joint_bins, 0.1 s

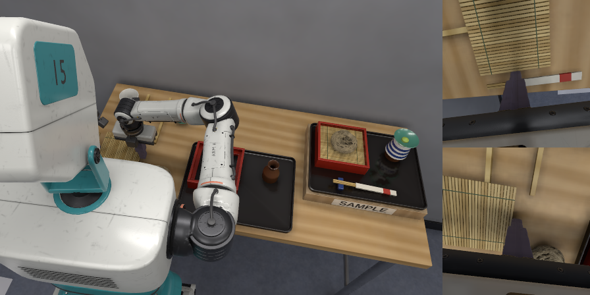R joints 90 0 -111 81 -92 70 -95, 449 49 840, 9 -1 -100, -5 -100 1, 0. L joints 52 45 -61 105 61 -94 -41, 457 221 841, 8 0 -100, -100 5 -8, 0. Torso joints 386. Base. Camera -204 -264 1866, 58 3 -82, 11 -99 4

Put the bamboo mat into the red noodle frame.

132 129 131 131 131 131 128 0 131 129 130 131 131 124 129 0 128 128 128 128
